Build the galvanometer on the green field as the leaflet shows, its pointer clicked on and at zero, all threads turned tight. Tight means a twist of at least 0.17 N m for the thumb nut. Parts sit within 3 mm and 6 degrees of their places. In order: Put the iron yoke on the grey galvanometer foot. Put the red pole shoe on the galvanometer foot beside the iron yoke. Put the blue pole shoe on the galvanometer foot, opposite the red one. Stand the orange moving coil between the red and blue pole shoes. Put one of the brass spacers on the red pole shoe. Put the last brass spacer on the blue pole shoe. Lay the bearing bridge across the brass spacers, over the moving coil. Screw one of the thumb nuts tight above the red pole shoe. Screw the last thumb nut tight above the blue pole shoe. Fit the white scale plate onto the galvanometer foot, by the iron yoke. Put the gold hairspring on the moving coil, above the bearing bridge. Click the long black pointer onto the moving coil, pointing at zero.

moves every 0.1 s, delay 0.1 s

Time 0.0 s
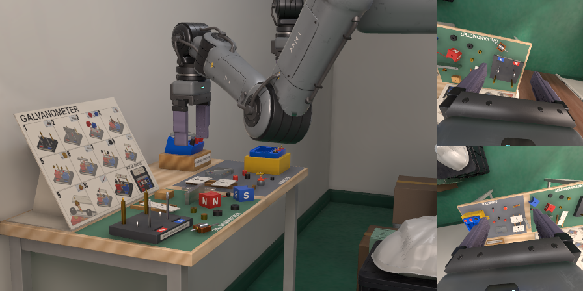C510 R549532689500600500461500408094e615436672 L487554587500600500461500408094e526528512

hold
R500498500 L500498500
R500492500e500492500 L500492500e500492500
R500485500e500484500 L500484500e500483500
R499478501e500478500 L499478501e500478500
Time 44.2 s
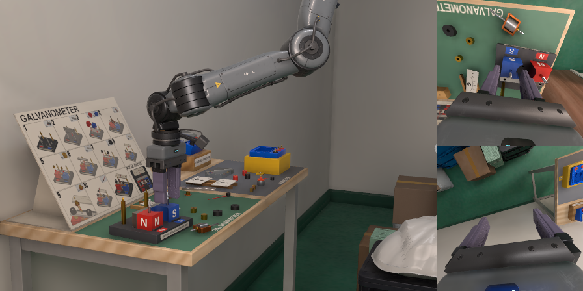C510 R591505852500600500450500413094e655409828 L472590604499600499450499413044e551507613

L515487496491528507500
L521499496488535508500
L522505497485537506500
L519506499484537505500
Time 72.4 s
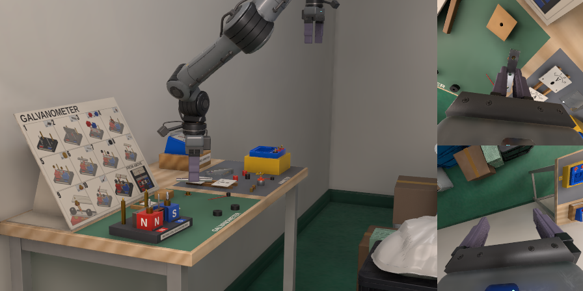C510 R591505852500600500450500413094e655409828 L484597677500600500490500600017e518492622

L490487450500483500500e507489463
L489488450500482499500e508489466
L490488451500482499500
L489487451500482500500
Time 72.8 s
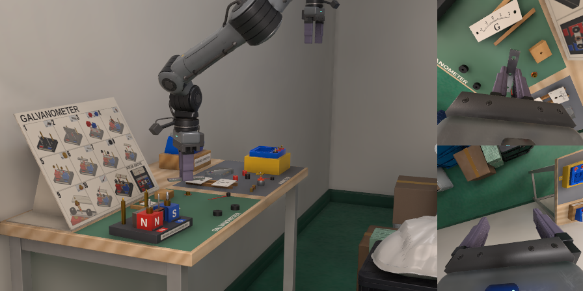C510 R591505852500600500450500413094e655409828 L479592655500600500464500593017e521487606

L489487450500481500500
L490488450500481500500
L490488451500482500500
L490488451500482500500
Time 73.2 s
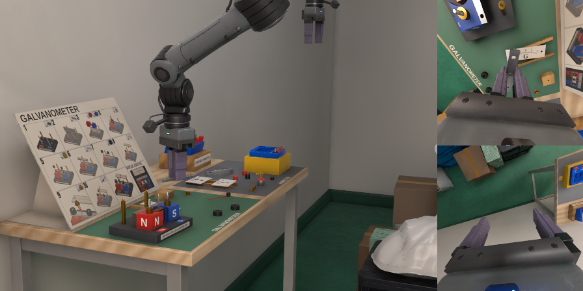C510 R591505852500600500450500413094e655409828 L475586633500600500439500580017e524480593

L489488450500483500500
L489488450500484500500
L490490451500485500500
L491493454499486500500
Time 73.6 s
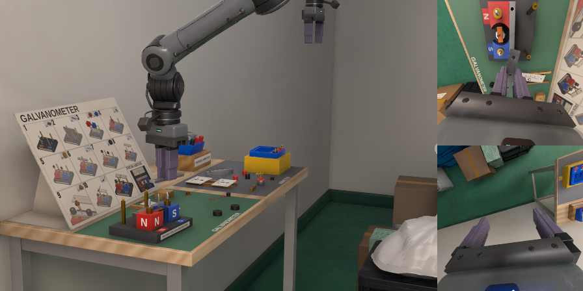C510 R591505852500600500450500413094e655409828 L470581611500600500421500561017e526472584

L492499462499489500500
L494506472500493500500
L497511486500496500500
L499512496500498500500
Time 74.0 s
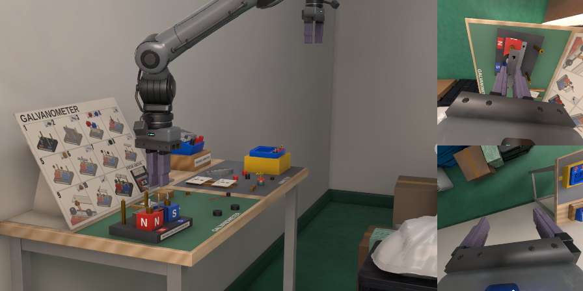C510 R591505852500600500450500413094e655409828 L468581595500600500413500549017e526469581

L500508501
hold
hold
L500502499
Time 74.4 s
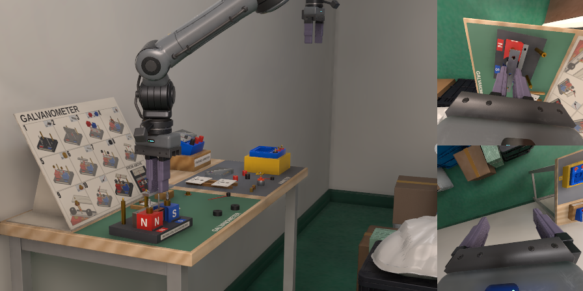C510 R591505852500600500450500413094e655409828 L467584595500600500412500548017e526471583

L500504499500499500500
L500505500
L500505500
L500505500
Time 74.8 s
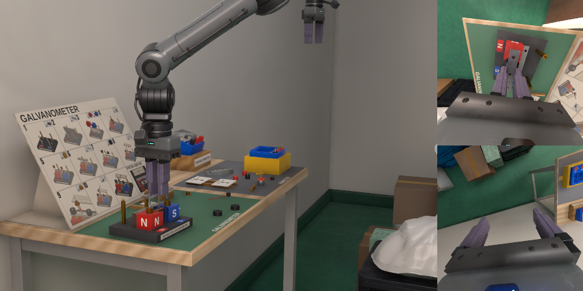C510 R591505852500600500450500413094e655409828 L467586595500600500412500547017e526472584

L500505500
hold
hold
hold
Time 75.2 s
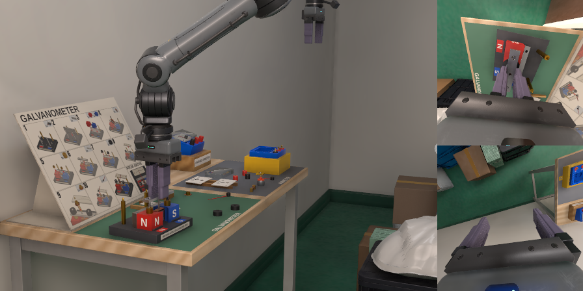C510 R591505852500600500450500413094e655409828 L467587595500600500412500547017e526473585

L500504500
L500508500
L500509500
L500507500
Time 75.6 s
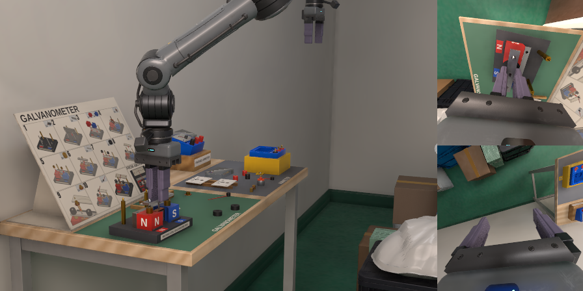C510 R591505852500600500450500413094e655409828 L467590595500600500412500547017e525474586

L500505500
L500503500500500500510
L500501500500500500507
hold
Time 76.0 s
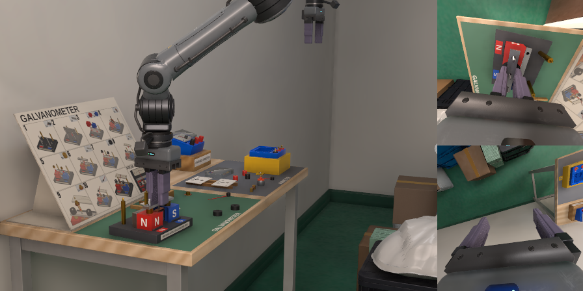C510 R591505852500600500450500413094e655409828 L467591595500600500412500547017e525476588

hold
hold
hold
L500498500
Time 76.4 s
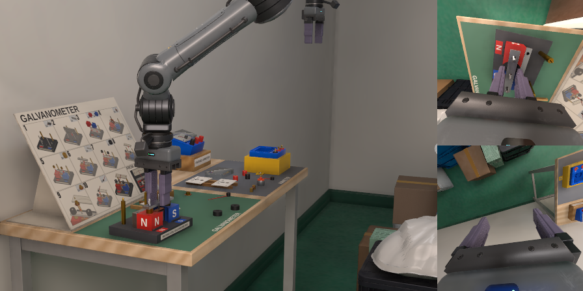C510 R591505852500600500450500413094e655409828 L467591595500600500412500547024e525476588

L500491500
L501483501500500500520
L509480509500498500500
L519483519500496500500
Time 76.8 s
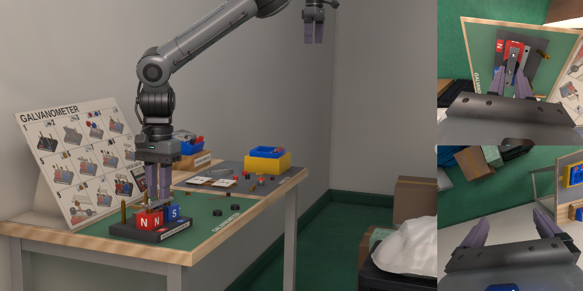C510 R591505852500600500450500413094e655409828 L468588595500600500412500547024e526473585

L528492529500495500500
L532501535500494500500
L535506537500493500500
L535507537500492500500e515511499
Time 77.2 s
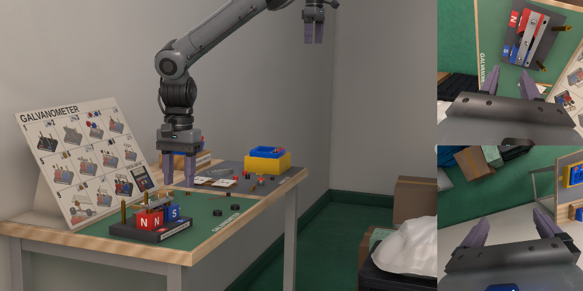C510 R591505852500600500450500413094e655409828 L480584609500600500408500539044e531470579

L535508537500492500500
L535509537501492500500
L535510537501492500500
L534510536500492500500
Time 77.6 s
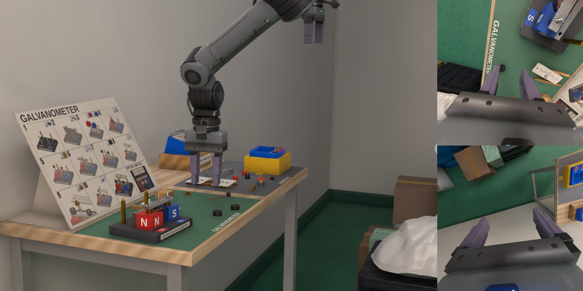C510 R591505852500600500450500413094e655408828 L496587626499600500404499528044e537475579

L533513535500492499500
L530515532500493499500
L523517525500495500500
L516519517500497500500
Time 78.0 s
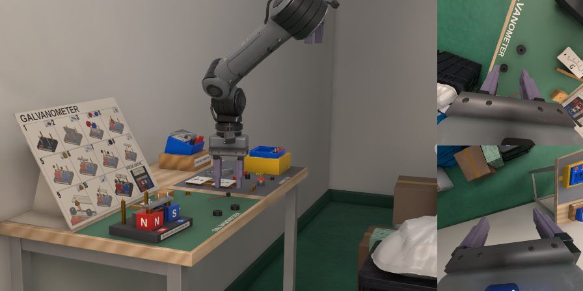C510 R591505852500600500450500413094e655408828 L509593641500600500401500517044e543484584

L507518508500498500500
L502514501
L500507499
hold
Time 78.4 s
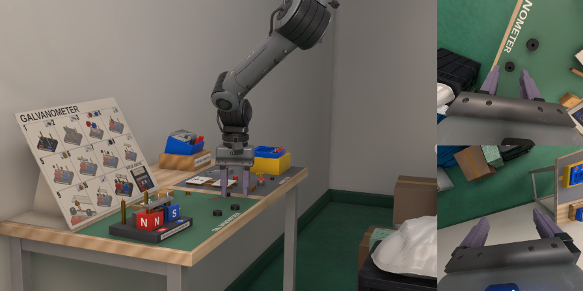C510 R591505852500600500450500413094e655408828 L512600643500600500401500514044e545489588

hold
hold
L500504500
L500508500
L501512500500499500500
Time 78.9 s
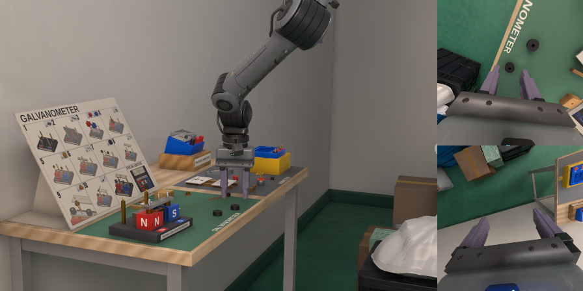C510 R591505852500600500450500413094e655408828 L512601643500600500401500514044e545490588

L500514500
L500513500
L500509500501500500460
L500505500500500500460
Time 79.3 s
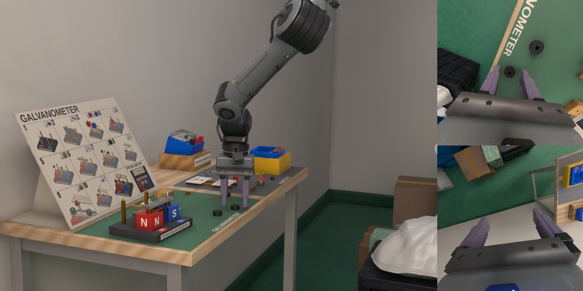C510 R591505852500600500450500413094e655408828 L512607644500600500401500513044e546492591

L500502499500500500460
L500500500
L500499499500500500464
hold
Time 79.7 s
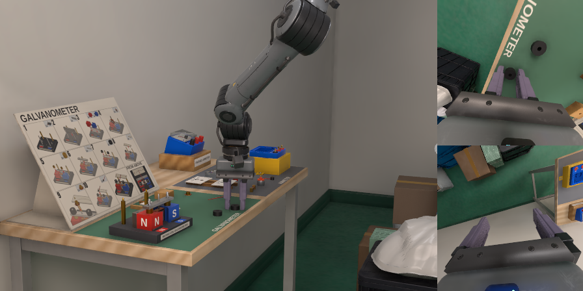C510 R591505852500600500450500413094e655408828 L512608644500600500401500513029e546492591

L500499500
L500493500500499500500
L499486499500497500500
L495480495500492500500
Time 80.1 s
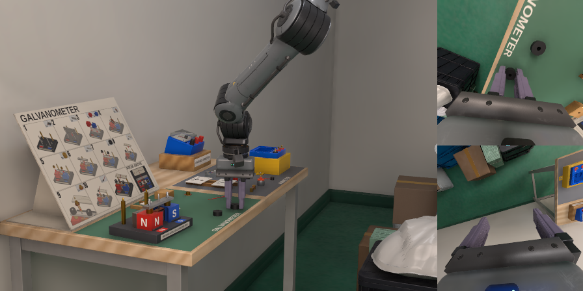C510 R591505852500600500450500413094e655408828 L512607644500600500401500513023e546492590

L491476490500486500500
L483474480500480500500
L475475472500473500500
L470479466500468500500
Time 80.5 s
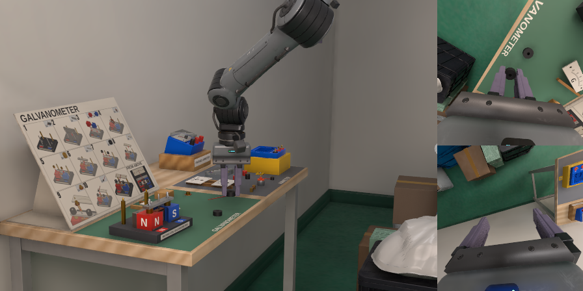C510 R591505852500600500450500413094e655409828 L508596639500600500400500493023e546487585

L468483464500465500500
L466486462500463500500
L465487462500462500500
L466488462500461500500
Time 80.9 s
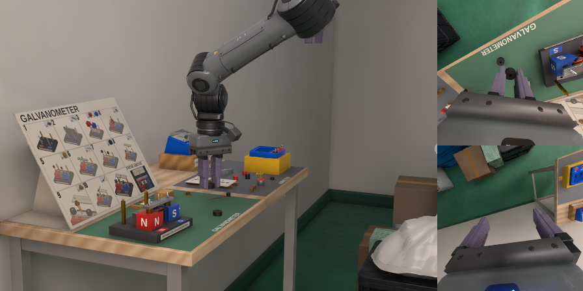C510 R591505852500600500450500413094e655409828 L494588623500600500417500444023e546483581

L466488462500461500500
L466488462500462500500
L465488462499463500500
L466491463499467500500
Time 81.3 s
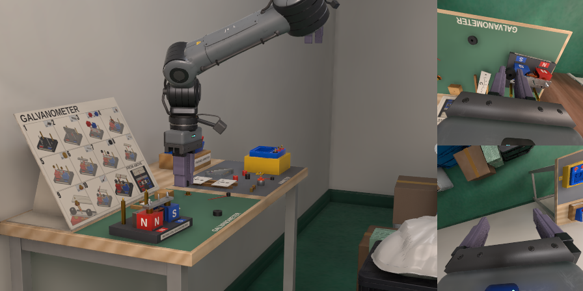C510 R591505852500600500450500413094e655409828 L479583606500600501463500407023e543482582

L468494465500471500500
L473499470500477500500
L480505478500483500500
L490511489499490500500
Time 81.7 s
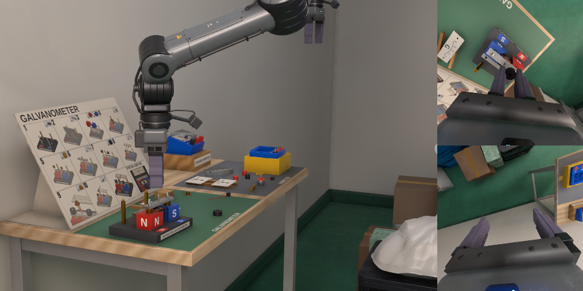C510 R591505852500600500450500413094e655409828 L466580590500600501507501400023e534482587

L498513497499495500500
L501508500
hold
L499500499
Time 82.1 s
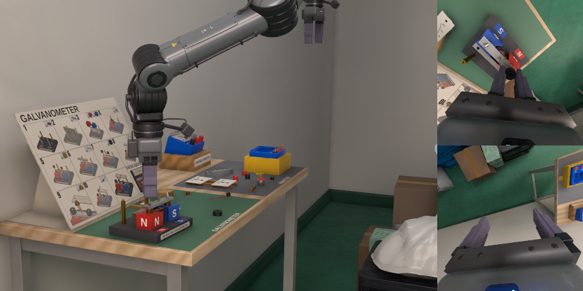C510 R591505852500600500450500413094e655408828 L464585588500600500518500402023e530483591

hold
hold
L500502500500499500500
L500503500500495500500
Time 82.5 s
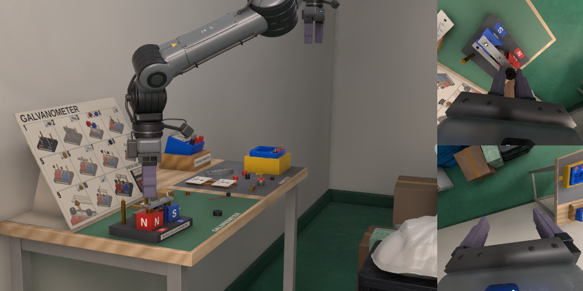C510 R591505852500600500450500413094e655408828 L463585587500600500517500401023e530483591

L500503501500482500500
L500503500500469500500
L500503500500463500500
L500502500500462500500
